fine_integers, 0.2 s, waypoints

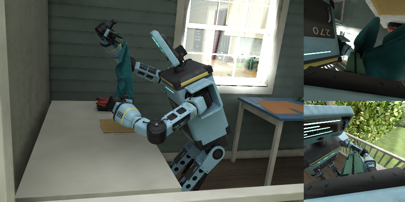R 456 -56 1404, -53 78 -32, 72 62 30, 2. L 395 -9 1061, -63 -76 -13, 77 -64 0, 3. Base. Camera 723 1634 1514, -26 -93 -26, -97 25 8
45640,-5637,140440,-6342,-18947,-8632,244,39508,-911,106109,18292,8547,-15964,256,0,0,0

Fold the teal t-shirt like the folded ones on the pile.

45704,-5788,140424,-6325,-18935,-8631,0,39539,-1027,106088,18300,8554,-15963,238,39,32,1
